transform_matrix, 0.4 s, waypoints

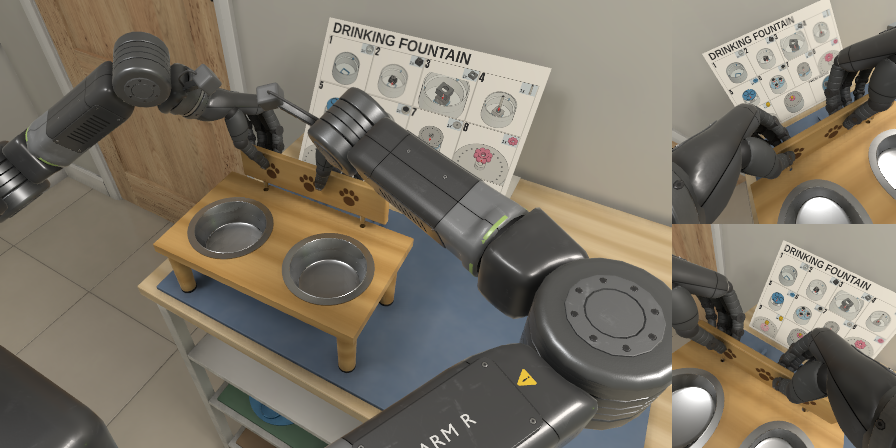R 544 -17 195, -3 36 -93, 99 17 3, 6, tips 15 35 125, 20 57 125, 4 56 126, -12 53 120, -27 52 109. L 541 85 194, -1 -36 -93, -99 12 -4, 6, tips 16 -39 124, 21 -61 124, 4 -58 125, -13 -56 122, -27 -57 109. Base. Camera 64 -334 681, 59 37 -71, 51 -86 -2
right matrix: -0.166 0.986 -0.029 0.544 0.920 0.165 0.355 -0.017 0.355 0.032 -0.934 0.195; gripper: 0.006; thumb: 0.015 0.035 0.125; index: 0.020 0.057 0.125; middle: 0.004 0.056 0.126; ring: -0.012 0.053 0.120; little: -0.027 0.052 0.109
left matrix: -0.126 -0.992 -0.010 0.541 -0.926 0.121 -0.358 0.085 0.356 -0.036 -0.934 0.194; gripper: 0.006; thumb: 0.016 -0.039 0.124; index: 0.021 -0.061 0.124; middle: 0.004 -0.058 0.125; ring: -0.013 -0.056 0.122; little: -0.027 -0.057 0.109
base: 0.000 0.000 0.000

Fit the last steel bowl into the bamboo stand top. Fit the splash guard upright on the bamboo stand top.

right matrix: -0.202 0.979 0.009 0.542 0.908 0.184 0.377 -0.016 0.368 0.084 -0.926 0.189; gripper: 0.000; thumb: 0.015 0.066 0.111; index: 0.019 0.037 0.116; middle: 0.004 0.050 0.123; ring: -0.012 0.049 0.118; little: -0.028 0.052 0.109
left matrix: -0.124 -0.991 0.043 0.538 -0.937 0.103 -0.335 0.086 0.327 -0.082 -0.941 0.189; gripper: 0.000; thumb: 0.019 -0.068 0.109; index: 0.020 -0.048 0.120; middle: 0.004 -0.047 0.121; ring: -0.012 -0.052 0.120
